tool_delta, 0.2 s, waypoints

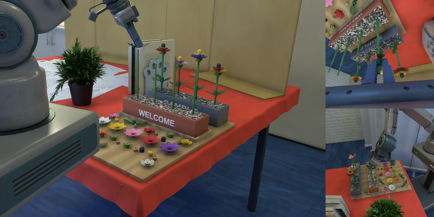R -76 174 1101, 46 87 17, -36 0 93, 11. Base. Camera 442, 1 34 94, 100 -4 0

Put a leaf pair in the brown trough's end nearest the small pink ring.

R511501518505499497498 B500500500
